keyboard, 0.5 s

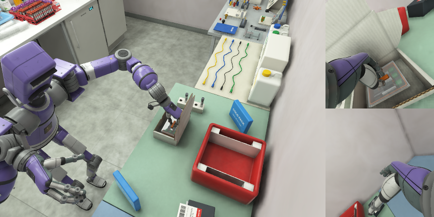R -227 569 250, 90 39 22, 27 -8 -96, 96, tips 15 -12 123, 21 106 124, 4 106 125, -13 107 122. L 62 943 707, 0 100 1, -92 0 40, 10, tips 15 -33 125, 24 -58 126, 7 -58 126, -10 -43 56. Base. Camera 993, 0 76 65, 100 0 0

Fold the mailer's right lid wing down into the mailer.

L> a9 r70 w23 z20 thumb 0 10 0 index 0 -12 0 middle 0 -11 0 ring 0 1 6
